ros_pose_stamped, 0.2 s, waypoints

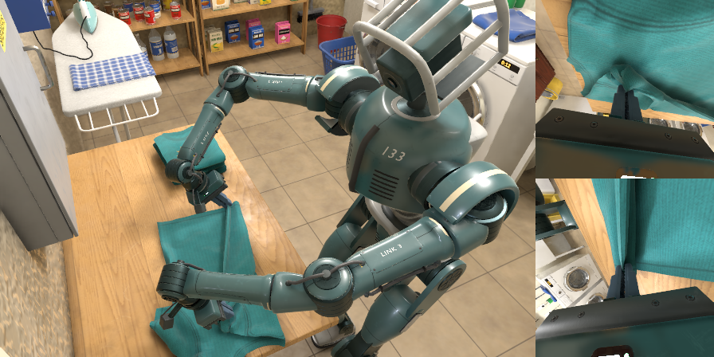R 374 -298 36, -56 2 -83, 82 -9 -56, 4. L 502 47 50, -46 1 -89, -8 -100 4, 3. Base. Camera 622 536 928, -31 -67 -68, -91 42 0
right_pose: {position: {x: 0.3739, y: -0.2981, z: 0.0358}, orientation: {x: -0.708, y: -0.642, z: 0.213, w: 0.204}}
right_gripper: {position: 0.0035}
left_pose: {position: {x: 0.5020, y: 0.0467, z: 0.0495}, orientation: {x: 0.971, y: -0.045, z: -0.236, w: 0.008}}
left_gripper: {position: 0.0028}
base: {forward: 0.0000, left: 0.0000, turn_left: 0.000}

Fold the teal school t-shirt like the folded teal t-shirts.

right_pose: {position: {x: 0.3752, y: -0.2987, z: 0.0327}, orientation: {x: -0.706, y: -0.640, z: 0.220, w: 0.208}}
right_gripper: {position: 0.0055}
left_pose: {position: {x: 0.5050, y: 0.0466, z: 0.0389}, orientation: {x: 0.970, y: -0.044, z: -0.238, w: 0.006}}
left_gripper: {position: 0.0054}
